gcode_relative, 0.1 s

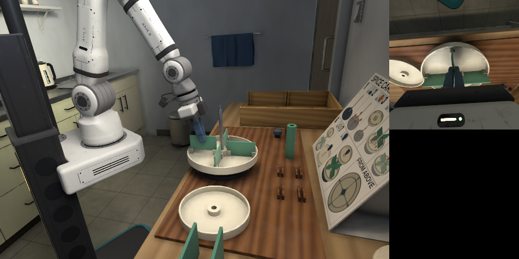R 249 -335 108, 14 -24 -96, 85 52 0, 3. Base. Camera -226 -860 428, 60 71 -38, 74 -67 -8

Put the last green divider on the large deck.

G91 G1 X-0.1 Y0.2 Z-5.3 A0.0 B0.0 C0.0 S0.0
